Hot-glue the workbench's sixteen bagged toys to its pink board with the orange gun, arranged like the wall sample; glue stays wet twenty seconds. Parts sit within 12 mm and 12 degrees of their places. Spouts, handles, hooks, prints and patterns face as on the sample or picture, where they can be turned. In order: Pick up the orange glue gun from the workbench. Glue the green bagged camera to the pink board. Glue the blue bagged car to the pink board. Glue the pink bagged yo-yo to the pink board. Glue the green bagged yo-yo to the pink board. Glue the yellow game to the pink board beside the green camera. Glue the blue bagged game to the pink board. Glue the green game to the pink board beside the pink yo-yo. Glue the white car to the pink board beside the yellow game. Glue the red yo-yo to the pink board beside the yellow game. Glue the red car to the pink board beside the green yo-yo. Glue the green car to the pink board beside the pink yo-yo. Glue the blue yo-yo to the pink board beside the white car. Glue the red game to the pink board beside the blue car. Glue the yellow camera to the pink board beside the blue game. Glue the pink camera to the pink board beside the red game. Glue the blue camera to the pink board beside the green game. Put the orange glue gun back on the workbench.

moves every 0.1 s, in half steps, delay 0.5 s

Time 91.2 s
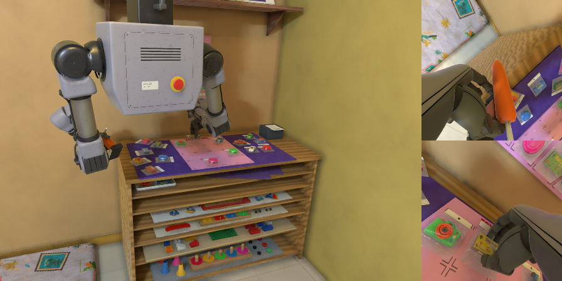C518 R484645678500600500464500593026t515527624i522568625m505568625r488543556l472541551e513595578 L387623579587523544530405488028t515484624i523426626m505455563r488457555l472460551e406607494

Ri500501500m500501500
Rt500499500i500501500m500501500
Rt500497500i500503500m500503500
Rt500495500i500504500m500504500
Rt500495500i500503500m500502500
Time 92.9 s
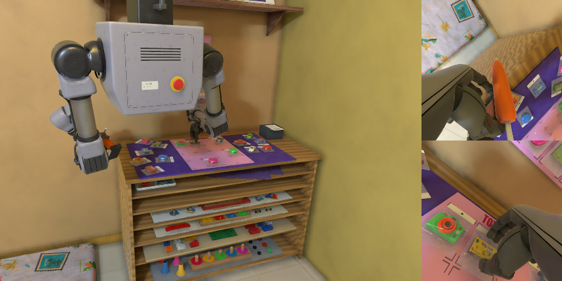C518 R484645678500600500462500593040t515519624i523574626m505573625r488542557l472540552e514595577 L385623579586525544535408484029t515484624i523426626m505455563r488457555l472460551e405607493

R390500431498422501500l500500501 L462498507524502528500
R391500432498424501500 L465496507524502528500
R393500431498424501500 L464496506523502526500
R393500431498424501500 L464496506523502526500
R391500432498424501500 L464498506523502526500
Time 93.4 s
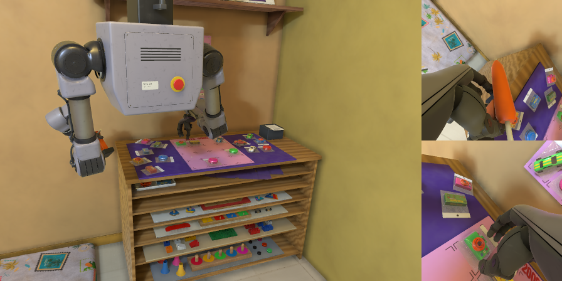C518 R464640665500600501423500564043t515518624i523575626m505576625r489540565l473538559e507598575 L375623581580536548556425465029t515484624i523426626m505455563r488457555l472460551e403608488

R395498435500428500500 L465498505523502526500
R421498450500444500500 L474498504519500519500
R449500465497462499500 L483498503512500512500
R476500484497482499500
R493498497500496500500
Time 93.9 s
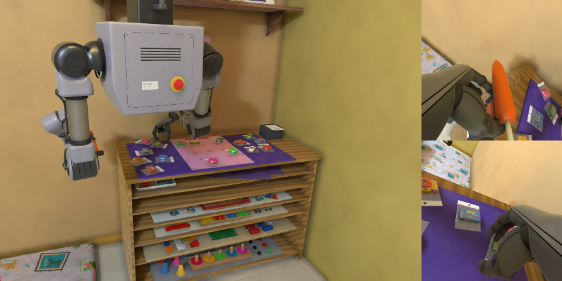C518 R435641646500600500400500497043t515518624i523575626m505576625r489540566l473538559e485596576 L365622583571544555571451449029t515484624i523426626m505455563r488457555l472460551e400608481

R500500500 L500500500
R500502500500500500500 L499500498500500500500
hold
hold
R503508501
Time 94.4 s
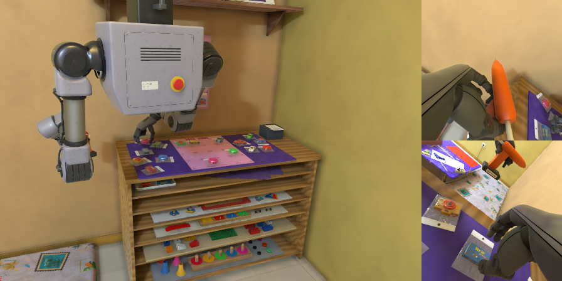C518 R419640637500600500408500460043t515518624i523575626m505576625r489540566l473538559e473592576 L359622584565546560575467443029t515485624i523426626m505455563r488457555l472460551e398608479

R502522499
R502540499
R500548500t500502500i500498500m500498500
R500540500t500505500i500495500m500495500
R500528500500500500500t500504500i500498500m500498500
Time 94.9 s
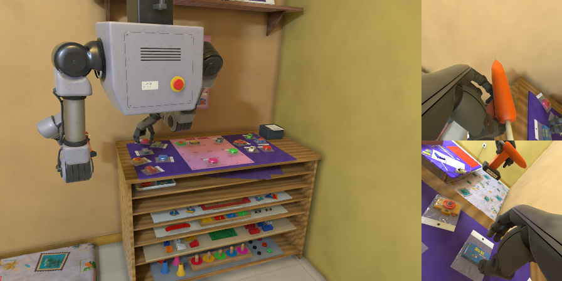C518 R419641637500600500408500460043t515518624i523575626m505576625r489540566l473538559e473592576 L359622584565546560576467443029t515485624i523426626m505455563r488457555l472460551e398608478

R500514500t500501500i500499500
Ri500499500m500500501
Rt500504499i500497499m500497499
Rt500508499i500495499m500495499r500501498l500500498
Rt501511498i500494499m500494498r500500497
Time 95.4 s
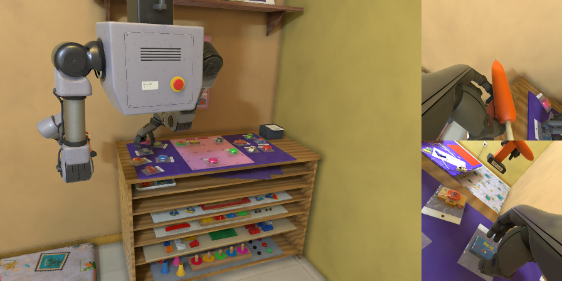C518 R420651636500600500408500460037t515521624i523572626m505573625r489540566l473538559e472592577 L359622584565546560576467443029t515485624i523426626m505455563r488457555l472460551e398608478

Rt501509498i500495499r500500497l500500497
R498500501i500494499m500496499r500500497
Rr500500497l500500498
Rr500500497l500500498
Rt501508498r500501497l500500498
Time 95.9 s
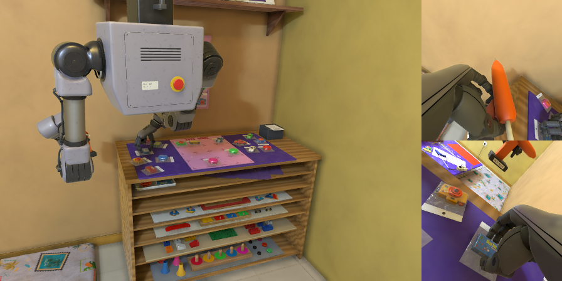C518 R420652636500600500408500460028t515526624i522569625m505569625r489540564l473538558e472592577 L359622584565546560576467443029t515485624i523426626m505455563r488457555l472460551e398609478

Rr500501497l500501498
hold
R500496500r500501498l500501498
R500478500
R502458499500502500500
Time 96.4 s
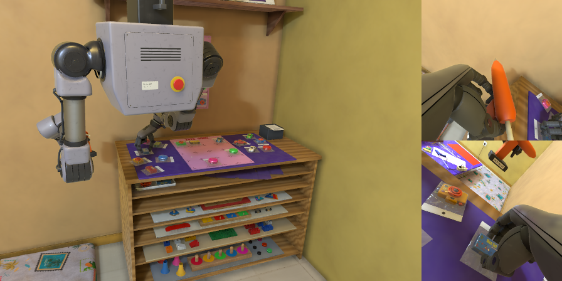C518 R420652636500600500408500460026t515527623i522568625m505568624r489540560l473538555e472592577 L359622584565546560576467443029t515485624i523426626m505455563r488457555l472460551e398608478

R511448498500508500500m500496499r500501499l500501499
R526450496500518500500
R558470491500540500500
R587490485498560501500
R604500479498572501500
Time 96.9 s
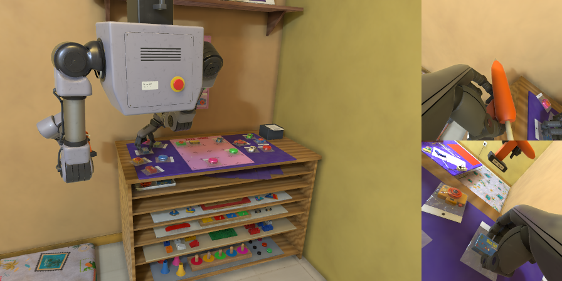C518 R420649636500600500408500461026t515527623i522568625m505568624r488542556l473539552e473592576 L359622584565546560576467443029t515485624i523426626m505455563r488457555l472460551e398608478

R606500478500576500500
R605498481500576500500
R607498480500576500500
R608500482500576500500
R608500482500576500500
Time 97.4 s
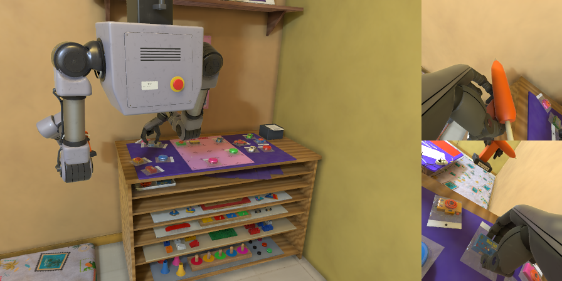C518 R434640634500600500400500495026t515527623i522568625m505568624r488543555l472540551e492603563 L359622584565546560575467443029t515485624i523426626m505455563r488457555l472460551e398608478

R605498481500576500500
R601498481500574500500
R578500486499556498500
R553500491501538497500
R527500498502520499500
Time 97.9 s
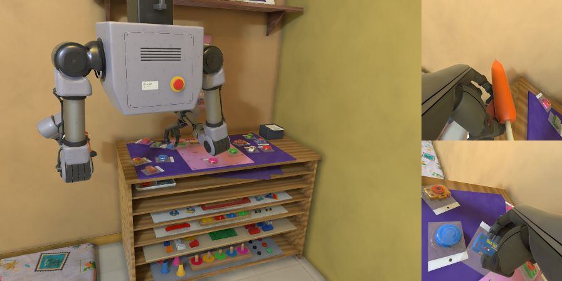C518 R463639628500600500421500561026t515527623i522568625m505568624r488543555l472540551e522605543 L359622584565546560575467443029t515485624i523426626m505455563r488457555l472460551e398608478

hold
hold
hold
R500512500499500498500
R500524500
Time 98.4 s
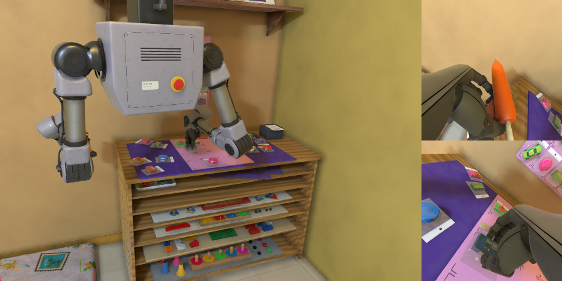C518 R483639624500600500462499592026t515527623i522568625m505568624r488543555l472540551e535601533 L359622584565546560575467443029t515485624i523426626m505455563r488457555l472460551e398608478

R500540500499500498500
R500552500t500508499
R499544498
R499530498t500506499i500496499m500497499
R500514500t500502499i500499500m500499500
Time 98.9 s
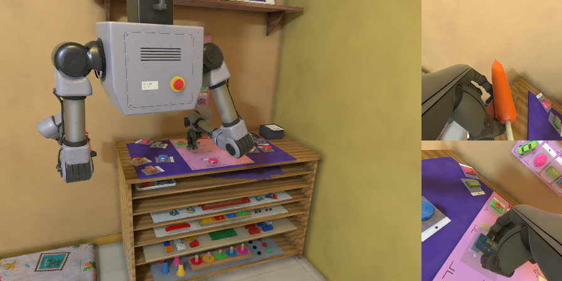C518 R484640624500600500463500593026t515527623i522568625m505568624r488543555l472540551e534602532 L359622584565546560576467443029t515485624i523426626m505455563r488457555l472460551e398609478

R501504502t501500499i500501500m500501500
Rt501500500
Rt501500500i500502500m500501500
Rt500499500i500502500m500502500
Rt500497500i500504500m500503500
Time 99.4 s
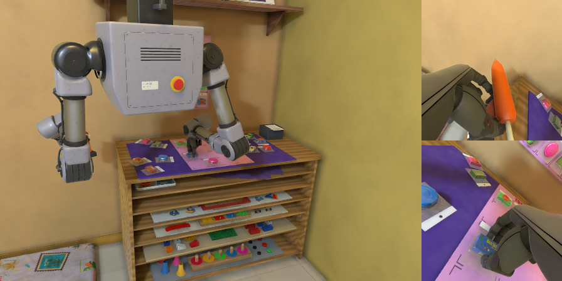C518 R484651624501600500463501593027t515526624i522567625m505568624r488543555l472540551e531603530 L359622584565546560576467443029t515485624i523426626m505455563r488457555l472460551e398608478

Rt500496500i501506500m500504500
Rt500495500i501506501
Ri500505501
Rt500499500
Rt500501500
hold
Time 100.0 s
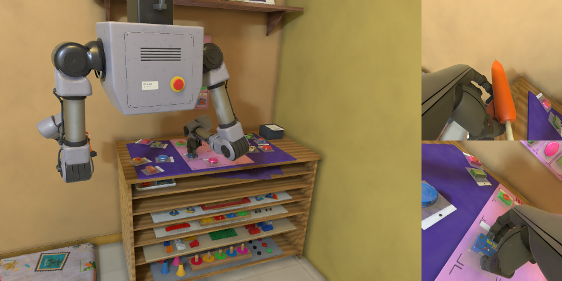C518 R484651624501600500463500593034t515523623i523571624m505572625r488543555l472540551e531603530 L359622584565546560576467443029t515485624i523426626m505455563r488457555l472460551e398608478

Rt500501500
Rt500501500i500501500
R500498500
R500480500
R497458502t500499500i500501500m500502500r500500501l500500501
R486452511500502500500t500494500i500504500m500506500r500499505l500499504
R469458526500506500500t500490501i501508501m500509501r500499506l501498505
R437476550500514500500t500487501i501510501m500511501r500499505l500498505
R411492570500522500500t500489501i501509500m500510501r500499505l500499504
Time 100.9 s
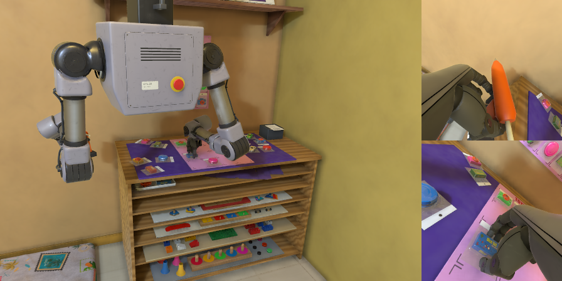C518 R484650624501600500463501593038t515521623i523575625m505573625r488543555l472540551e532603530 L359622584565546560576467443029t515485624i523426626m505455563r488457555l472460551e398609478

R395498577500524500500m500506500r500499504l500500503
R392500581500524500500r500499503
R392500581500524500500i500501500
R392500584502526499500
R392500581502526499500r500500501
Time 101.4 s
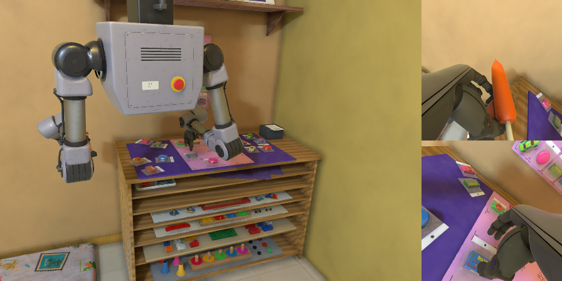C518 R475641632500600500470500596060t515510624i524584626m505584626r488541562l473538557e512608539 L359623584565546560576467444029t515485624i523426626m505455563r488457555l472460551e398609478

R398500578503524501500
R421500562503518501500
R448500541500512500500
R476502519500506500500
hold
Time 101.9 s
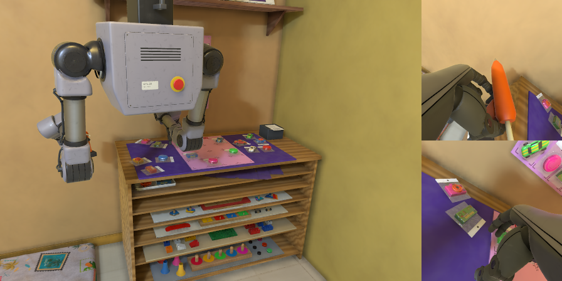C518 R446641654500600499494501600069t515505625i524588626m505589626r489540565l473538559e476602558 L359622584565547560576467444029t515485624i523426626m505455563r488457555l472460551e398609478

hold
hold
hold
hold
R501510502503502501500
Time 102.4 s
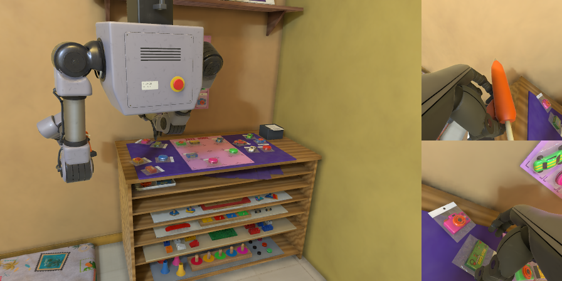C518 R431640666500600499506501600069t515505625i524588626m505589626r489540566l473538559e466593569 L359622584565546560576467443029t515485624i523426626m505455563r488457555l472460551e398609478

R502522503503504501500
R501540502
R501548502i500499500m500498500
R500542500t500503500i500496500m500495500
R500528500
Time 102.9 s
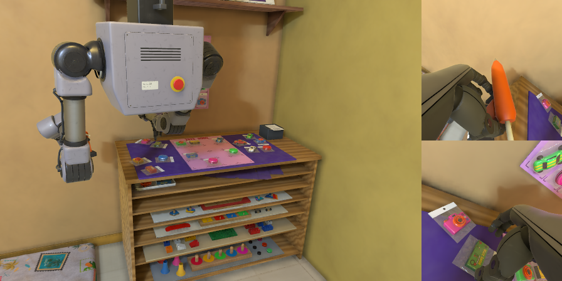C518 R431641666500600500506500600069t515505625i524588626m505589626r489540566l473538559e466594569 L359622584565546560576467443029t515485624i523426626m505455563r488457555l472460551e398608478

Rt500503500i500497500
Rt500499500i500501500
R500500500t500504500i500498500m500497500r500500499
Rt500509500i500496500m500495499r500500497l500500497
Rt500499500i500499500m500499500r500499500l500500501
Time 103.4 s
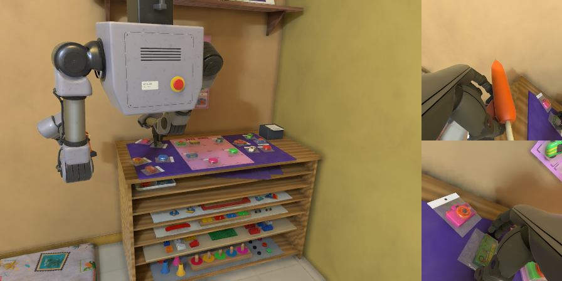C518 R431652666500600500507500600063t515507625i524585626m505585626r489540566l473538559e466593570 L359622584565546560576467443029t515485624i523426626m505455563r488457555l472460551e398608478

Rt500498500i500498500r500500501l500500501
Ri500495500
Ri500495500
Ri500495500
Rt500499500i500495500m500499500
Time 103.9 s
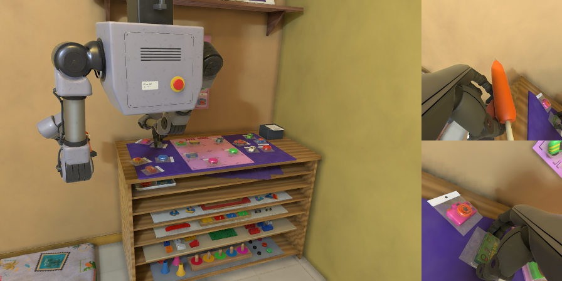C518 R431652666500600500507500600058t515510625i524583626m505582625r489540565l473538559e466593570 L359622584565546560576467443029t515485624i523426626m505455563r488457555l472460551e398608478

Rt500502500i500498500m500498500
Rt500508499i500497499m500496499r500500498l500500498
Rt501512499i500496499m500495499r500500497
Ri500495499m500496499r500500497l500500497
Rt501512499i499492499m500493499r500500497
Ri499491499r500500497l500500498
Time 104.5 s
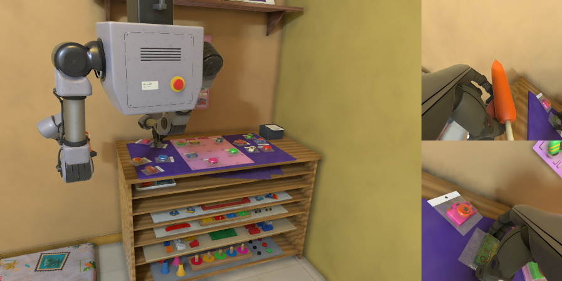C518 R431652666500600500507500600056t515508625i523577626m505581626r489540566l473538559e466593570 L359622584565546560576467443029t515485624i523426626m505455563r488457555l472460551e398608478

Rr500500497l500500498
Rr500500497l500500498
R500488500 L502498499499500498500
R500466500i499493499r500501497l500501498 L506500499495500496500
R501450497500496500500 L511500496491498489500
R504446491500488500500 L517500494484498482500
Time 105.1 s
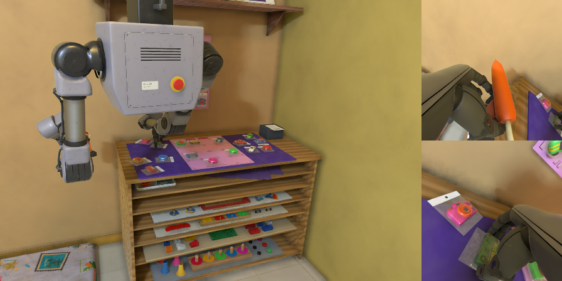C518 R431652666500600500507500600054t515510624i523577625m505580625r489540561l473538556e466593570 L359622584565546560576467443029t515485624i523426626m505455563r488457555l472460551e398608478

R511458472500470500500r500501499l500501498 L523500491479498477500
R518478449500448500500 L524500490479498477500
R528494434500432500500 L526500489481498476500
R530500426500424500500 L526502489478496476500
R530500426500422500500 L524502490479498477500
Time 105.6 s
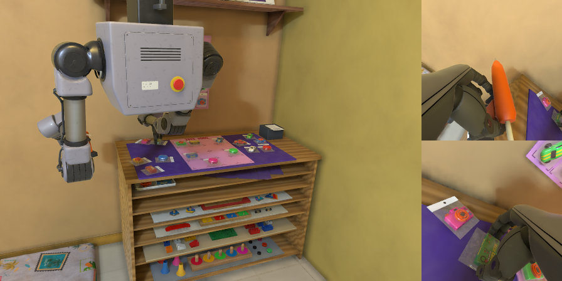C518 R431644666500600501505499600054t515510624i523577625m505579625r488541557l473539553e467595567 L361623583567545558574460446029t515485624i523426626m505455563r488457555l472460551e399608480

R528498427498422501500 L524500493481498476500
R528498427497422499500 L523500491478498476500
R530498426497422499500 L524500490478498476500
R530498426498420501500 L524502490479498477500
R530500426498420501500 L524502490479498477500
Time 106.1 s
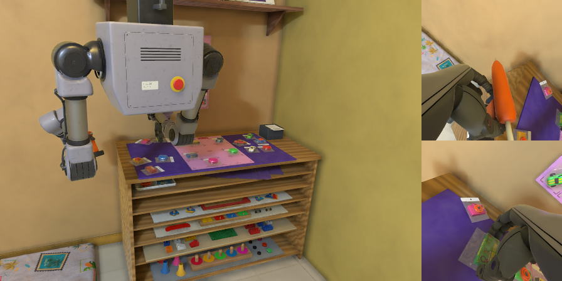C518 R437640650500600501452499588054t515510624i523577625m505579625r488542556l472539551e482604554 L368623580575540552564435458029t515485624i523426626m505455563r488457555l472460551e400608484

R530500426497422499500 L523502491481498476500
R528500427497424499500 L523500491481498476500
R528500427497424499500 L520500490483498480500
R529500429497424499500 L515500493486498485500
R527500440496434500500 L508500498492500491500
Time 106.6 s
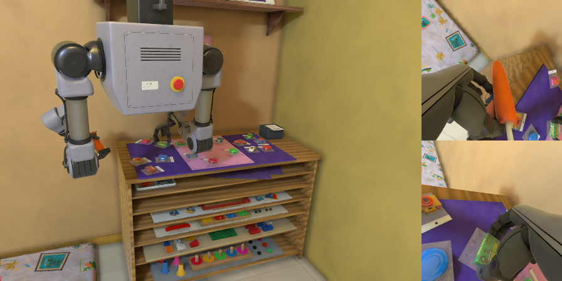C518 R445639630500600502406499533054t515510624i523577625m505579625r488542556l472539551e502607552 L375623577582532547548416474029t515485624i523426626m505455563r488457555l472460551e400608487

R520500455496452500500
R511500475497472499500 L500500500
hold
R499500498
hold
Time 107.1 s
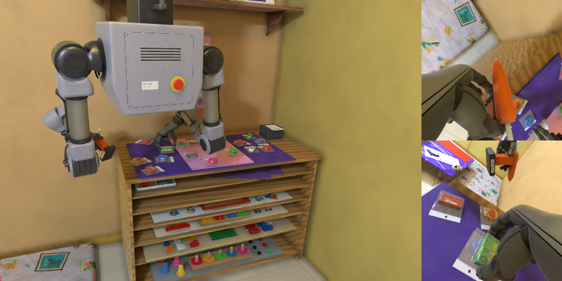C518 R453639610500600502407500463054t515510624i523577625m505579625r488542556l472539551e511606552 L381623575586524545533406488029t515484624i523426626m505455563r488457555l472460551e399608488

hold
B499498498
B497491491
B493481480
B489472470
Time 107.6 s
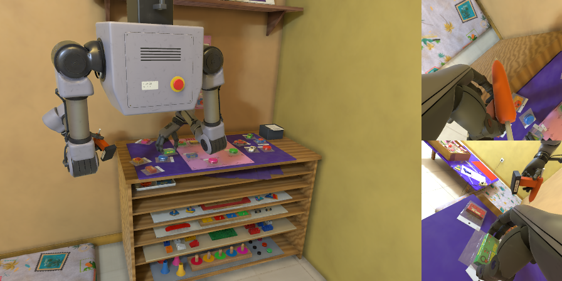C518 R455639605500600500415500447054t515510624i523577625m505579625r488542556l472539551e510606552 L381623575586524544532406488029t515484624i523426626m505455563r488457555l472460551e399608488

B485464461
B481455452
B479449446
R507500500 B477445441
B475441437
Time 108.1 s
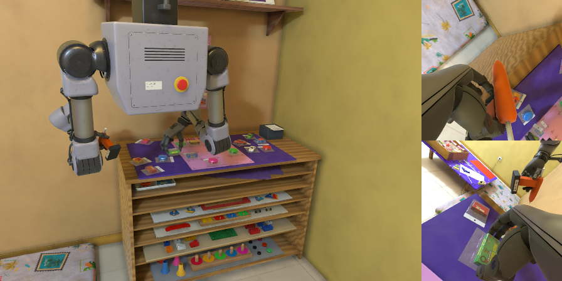C518 R468639607500600500412500452054t515510624i523577625m505579625r488542556l472539551e520606550 L392623581589524540531406486029t515484624i523426626m505455563r488457555l472460551e406608493

B473439435
B473438433
B473438432
B474441436
B475444439
